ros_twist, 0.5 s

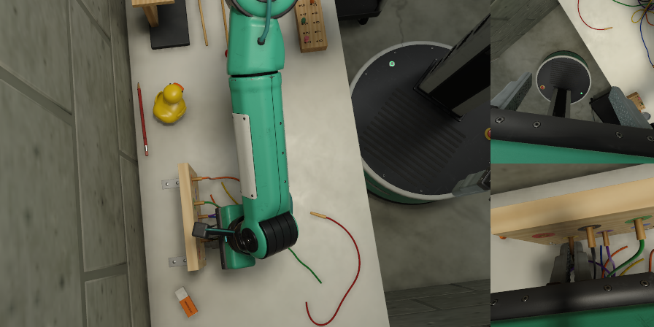R 759 -290 78, 36 -37 -86, -71 -71 0, 6. L 500 -2 424, 0 0 -100, 0 -100 0, 110. Camera 713 -233 964, -13 -11 -99, -62 79 -1

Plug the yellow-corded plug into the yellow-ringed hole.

right_twist: {linear: {x: 0.003, y: -0.004, z: 0.001}, angular: {x: 0.00, y: 0.00, z: 0.00}}
right_gripper: {position: 0.000}
left_twist: {linear: {x: 0.001, y: 0.000, z: 0.000}, angular: {x: 0.00, y: 0.00, z: 0.00}}
left_gripper: {position: 0.110}
